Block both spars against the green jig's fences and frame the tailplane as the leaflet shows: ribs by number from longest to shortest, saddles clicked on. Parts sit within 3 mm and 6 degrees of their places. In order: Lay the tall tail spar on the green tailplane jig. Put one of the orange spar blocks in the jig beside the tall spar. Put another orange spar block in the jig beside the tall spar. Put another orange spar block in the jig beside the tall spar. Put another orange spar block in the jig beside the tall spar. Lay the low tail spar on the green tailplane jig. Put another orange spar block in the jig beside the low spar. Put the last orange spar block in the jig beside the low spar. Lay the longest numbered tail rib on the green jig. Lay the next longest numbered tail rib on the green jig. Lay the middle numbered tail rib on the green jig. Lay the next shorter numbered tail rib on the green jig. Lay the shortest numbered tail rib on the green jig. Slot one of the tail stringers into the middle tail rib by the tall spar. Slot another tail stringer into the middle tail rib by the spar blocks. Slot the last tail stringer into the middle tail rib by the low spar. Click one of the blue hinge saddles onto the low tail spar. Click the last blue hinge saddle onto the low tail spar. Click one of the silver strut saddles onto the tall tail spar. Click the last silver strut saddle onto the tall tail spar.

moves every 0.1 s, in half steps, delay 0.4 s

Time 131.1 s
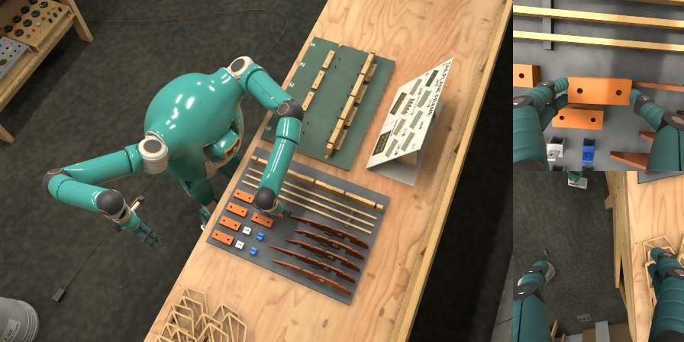C563 R384860382505600498584495446126t500425646i512574647m488574647e322835416 L495905418510597523592500460073t500546645i512456647m488456646e509832474

L550478584502524500500
L552486586502524500500
L554490588500524500500
L554494590500524500500e542488598
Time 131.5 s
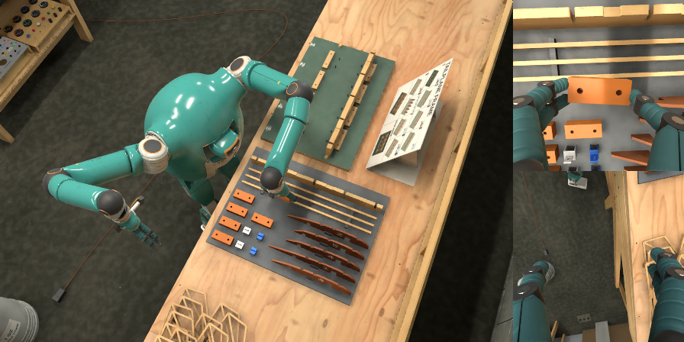C563 R384860382505600498584495446126t500425646i512574647m488574647e322835416 L502894431513597521585500448073t500546645i512456647m488456646e519822487

L554496590502524500500
L554498590502526500500
L554502592502526500500
L556500594502526498500
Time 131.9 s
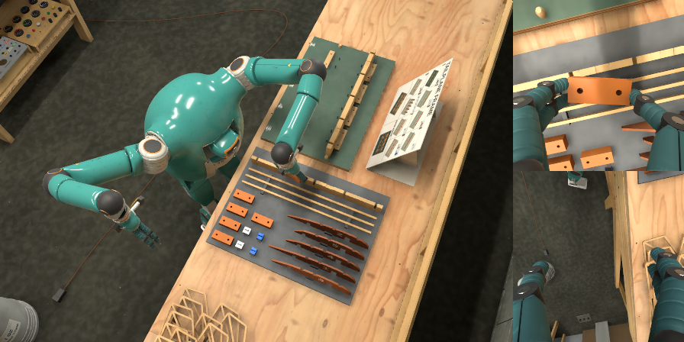C563 R384860382505600499584495446126t500425646i512574647m488574647e321835416 L514890450517597518574500433073t500546645i512456647m488456646e531818507

L554500592500526498500
L554500592500526500500e503522620
L554500592502526500500e491520620
L554498594502524500500
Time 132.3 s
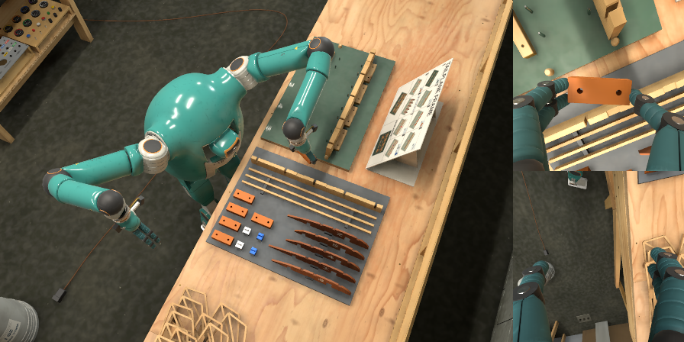C563 R384860382505600499584495446126t500425646i512574647m488574647e321835416 L525890470520597515560500420073t500546645i512456647m488456646e538819530

L552498594502524500500
L552500594500526498500
L552500594500526498500
L550500594502526500500
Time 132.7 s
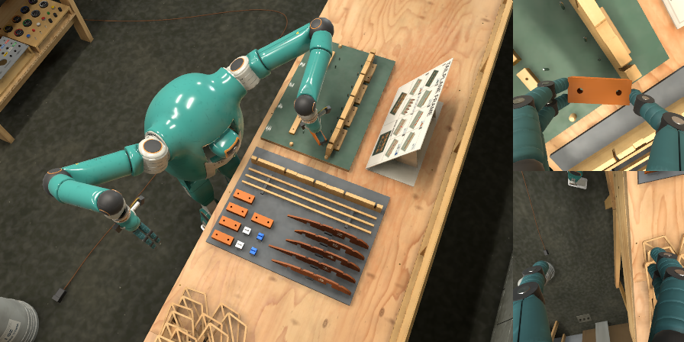C563 R384860382505600499584495446126t500425646i512574647m488574647e322835416 L536890488522597511545500411073t500546645i512456647m488456646e539823557

L550500596502526500500
L552500596502526498500
L552500594500526498500e439546569
L550500594500528500500e442546558
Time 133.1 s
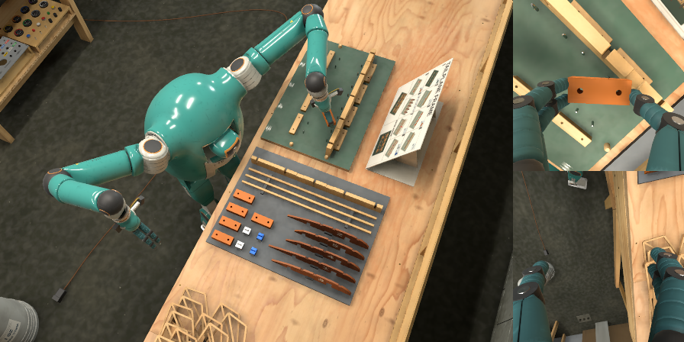C563 R384860383505600498584495446126t500425646i512574647m488574647e322835416 L548890512525597505524499403073t500546645i512456647m488456646e531833583

L550500596502528500500e446540548
L550500596502526498500e450534538
L550498594500526498500e457528530
L548500596502526500500e465522521
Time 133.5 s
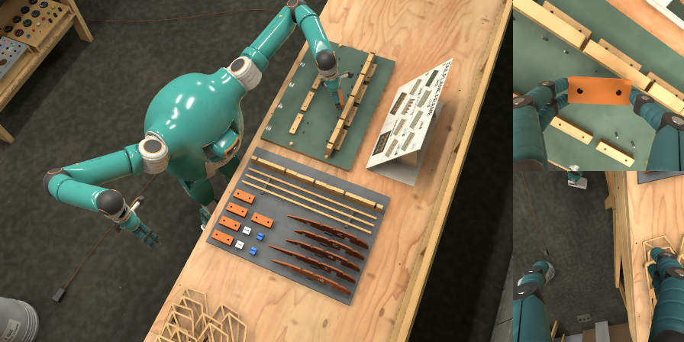C563 R384860383505600498584495446126t500425646i512574647m488574647e322835416 L559890533525597501505500400073t500546645i512456647m488456646e518843601

L548500594502526500500e473516515
L548504592500526498500e480514511
L546504588500524498500e488510507
L539518578502522498500e494506504
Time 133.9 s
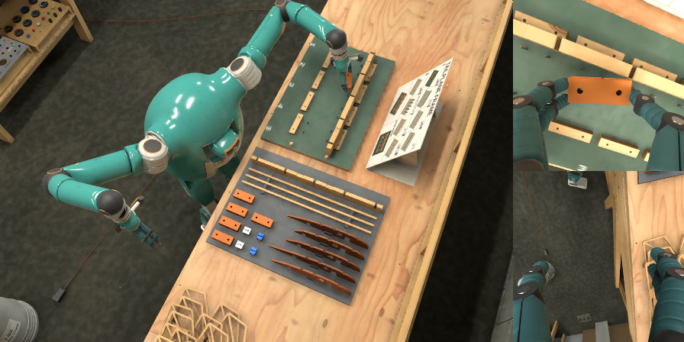C563 R384860383505600498584495446126t500425646i512574647m488574647e322835416 L570890554525597496485499401073t500546645i512456647m488456646e507851610

L531532561502518498500e496506502
L518544537502510500500e496508502
L509546516e498510502
L504536504
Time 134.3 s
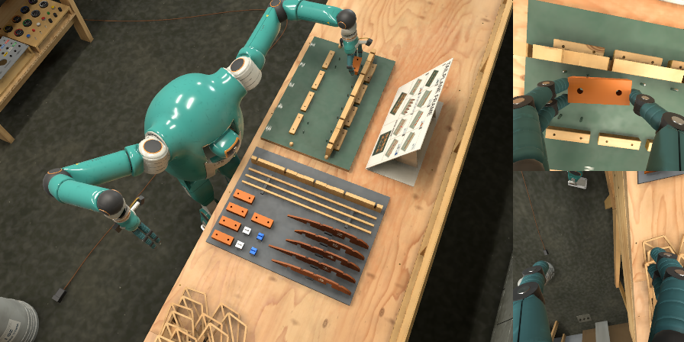C563 R384860382505600498584495446126t500425646i512574647m488574647e322835416 L579891572524597491468499405073t500546645i512456647m488456646e502854612

L500526500500500498500
L498514500
L500504500
hold
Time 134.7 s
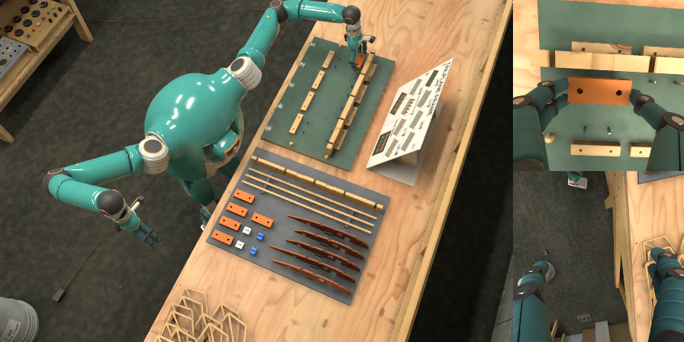C563 R384860382505600498584495446126t500425646i512574647m488574647e322835416 L584900583522597489458500409073t500546645i512456647m488456646e502856612

hold
L504506494
L508510490500500502500
L510512490
L508514492
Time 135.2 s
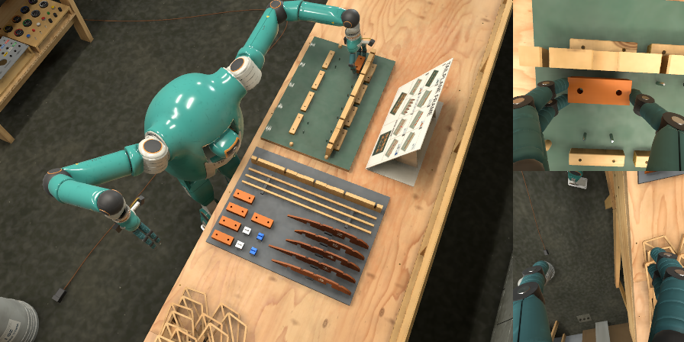C563 R384860382505600498584495446126t500425646i512574647m488574647e322835416 L585903583523597489458500409073t500546645i512456647m488456646e501857613

L504516496
L500518500
L500520500
L500518500
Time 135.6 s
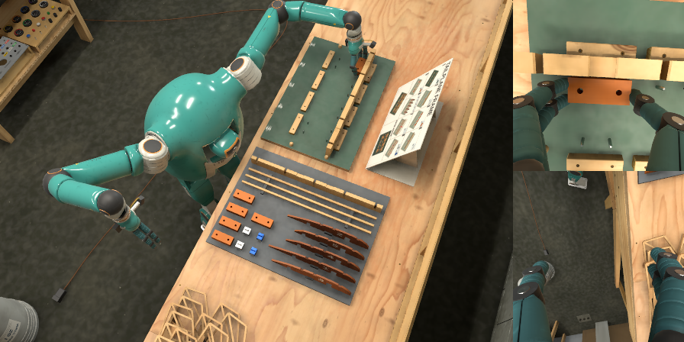C563 R384860382505600498584495446126t500425646i512574647m488574647e322835416 L586905582522597489458500409073t500546645i512456647m488456646e503856612

L500510500
hold
L500504500500500502500
hold
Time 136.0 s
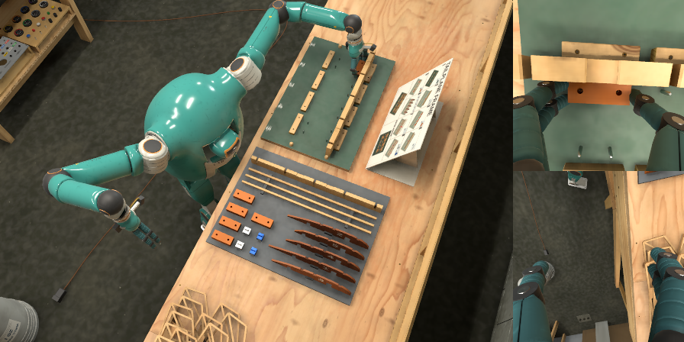C563 R384860383505600498584495446126t500425646i512574647m488574647e322835416 L586909581522597489458500409073t500546645i512456647m488456646e503856612

hold
L498502500t500489500i500509500m500509500
Lt500496500i500503500m500503500
L498500498t500501500i500499500m500499500
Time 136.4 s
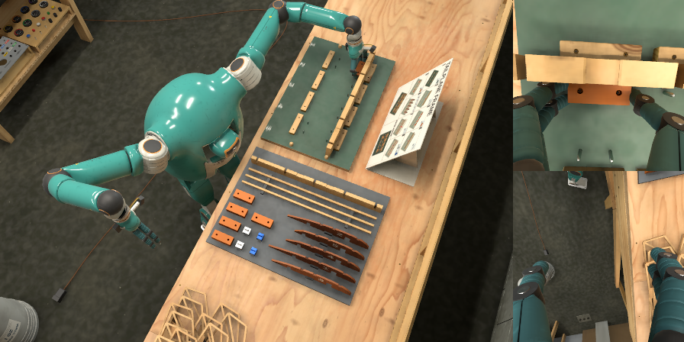C563 R384860382505600498584495446126t500425646i512574647m488574647e322835416 L586910581522597489458500409073t500546645i512456646m488456646e503856612

L498498498t500502500i500498500m500498500
L498486498t500503500i500497500m500497500e500504500
L500470498t500504500i500497500m500497500e504502498
L498448498t500504500i500494500m500494500e504494498
L494432490500498500500t500503500i500496500m500496500e506488496
L483436465500492500500e506488496
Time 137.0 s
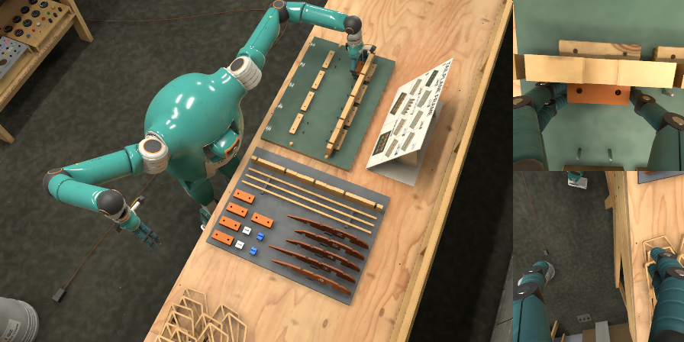C563 R384860383505600498584495446126t500425646i512574647m488574647e322835416 L586909581522597489458500409077t500548645i512454647m488454646e503855612

L473448437500484500500e512488493
L464468414500480500500e512488493
L456488404502476500500e516488491
L454496402500474500500e521482487
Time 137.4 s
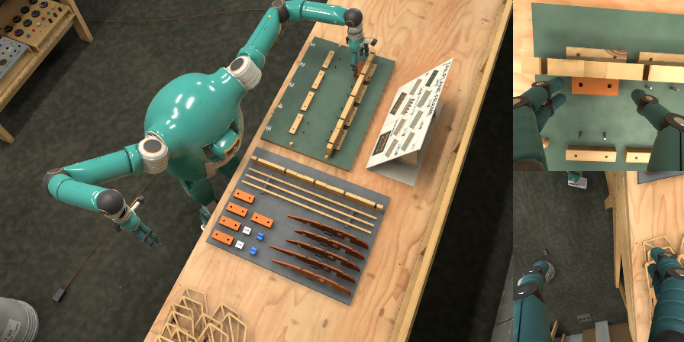C563 R384860383505600498584495446126t500425646i512574647m488574647e321835416 L585898579522597490459499409086t500552645i512449647m488449647e504855611

L452500400498476502500e529480481
L452502402498476502500e537478474
L450500402500474500500e543472466
L448500402500474500500e550466458
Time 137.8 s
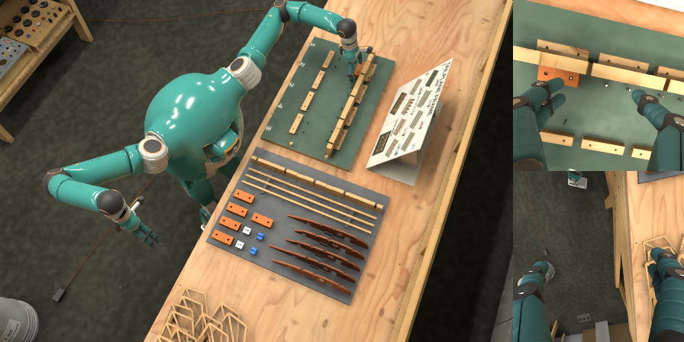C563 R384860382505600498584495446126t500425646i512574647m488574647e322835416 L577892560524597494475501403087t500552645i512449647m488449647e506852610

L446500404498474502500e552462448
L446498404498474502500
L444504406500474502500
L442500407498474500500
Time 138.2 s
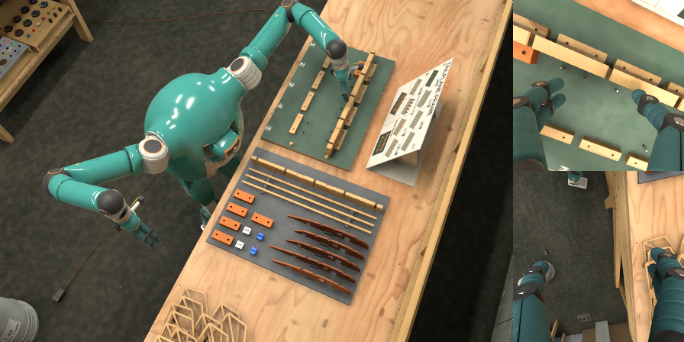C563 R384860383505600498584495446126t500425646i512574647m488574647e322835416 L568892542525597498491501400087t500552645i512449647m488449647e514847604

L438500409498474500500
L436498409500474500500e544450400
L434500411500472500500e535444391
L432500415498472500500
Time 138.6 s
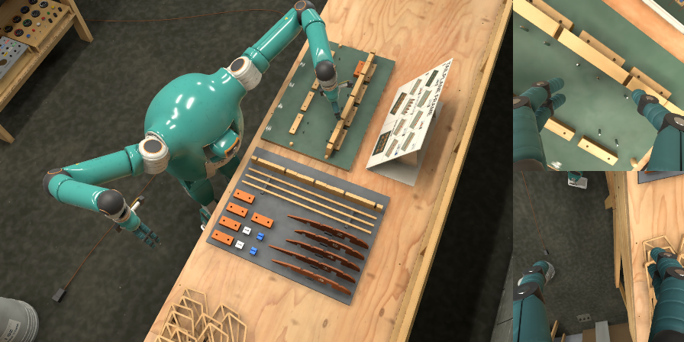C563 R384860382505600498584495446126t500425646i512574647m488574647e322835416 L555892518525597504513501401087t500552645i512449647m488449647e526838591

L429500417498474502500
L427500419500474502500
L425500421500474502500
L423500423498474500500e487468385
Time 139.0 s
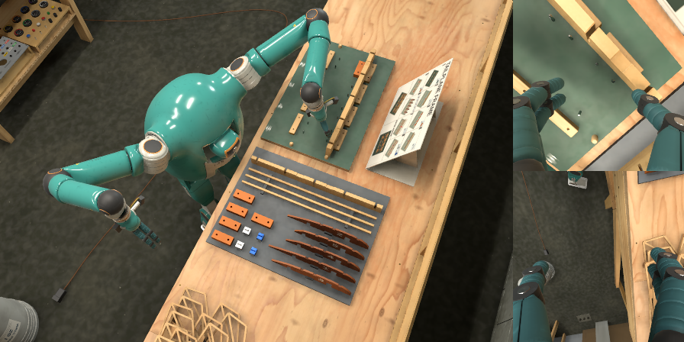C563 R384860383505600498584495446126t500425646i512574647m488574647e322835416 L543891501524597508530501405087t500552645i512449647m488449647e536827569

L419500424498474500500e477468387
L417500426500474500500e469474389
L419500428500474502500e463484392
L419500430498476502500
